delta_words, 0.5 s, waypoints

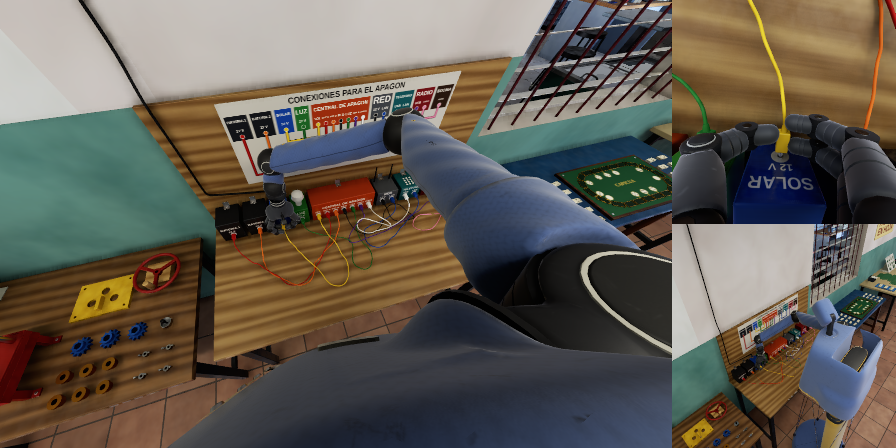R -236 842 573, -5 100 -3, -94 -6 -34, 7, tips 0 -17 158, 15 10 160, -15 15 160. Base. Head -20 54. Camera 878, 0 81 58, 100 0 0

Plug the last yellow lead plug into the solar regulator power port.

R left 3 away 12 tipaway 0 close 7t500511494i500491495m500490495 B500500500
